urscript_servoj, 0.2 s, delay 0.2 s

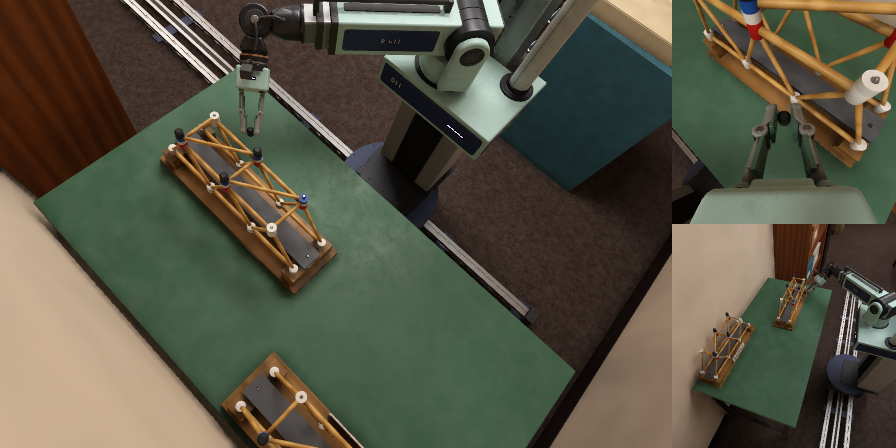R joints 42 88 10 10 -129 84 -87, 539 -205 142, 59 52 -62, 66 -75 0, 17. Torso joints 627. Base. Camera 904 271 1012, -35 -18 -92, -68 72 12
servoj([0.7370, 1.5433, 0.010, 0.010, -2.2462, 1.4664, -1.5205])
rq_move(210)
set_torso([0.627])
set_base([0.000, 0.000, 0.0000])

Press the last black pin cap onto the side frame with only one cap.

servoj([0.5933, 1.7314, 0.012, 0.012, -2.2333, 1.6232, -1.3982])
rq_move(255)
